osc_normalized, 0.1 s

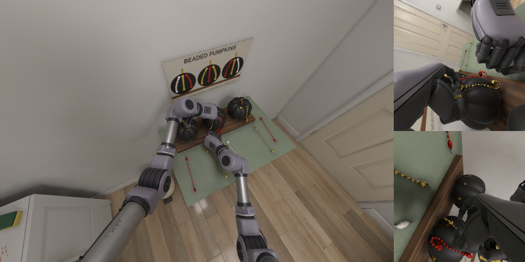R 587 -93 928, 88 -24 -41, 23 97 -8, 11, tips 15 29 109, 22 65 110, 5 44 74, -11 40 66, -27 38 60. L 668 -75 993, 51 -14 -85, 14 99 -7, 10, tips 15 -28 108, 22 -64 109, 5 -43 74, -11 -40 66, -27 -38 59. Base. Head 0 60. Camera 227 0 1592, 50 0 -87, 0 -100 0

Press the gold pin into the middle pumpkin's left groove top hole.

[0.000, 0.000, 0.000, 0.000, 0.000, 0.000, 0.77, 0.000, 0.000, 0.000, 0.000, 0.000, 0.000, 0.000, 0.000, 0.000, 0.000, 0.000, 0.000, 0.000, 0.000, 0.000, 0.008, -0.003, -0.013, 0.000, 0.000, 0.000, 0.77, 0.000, 0.000, 0.000, 0.000, 0.000, 0.000, 0.000, 0.000, 0.000, 0.000, 0.000, 0.000, 0.000, 0.000, 0.000, 0.000, 0.000, 0.000, 0.000, 0.000]
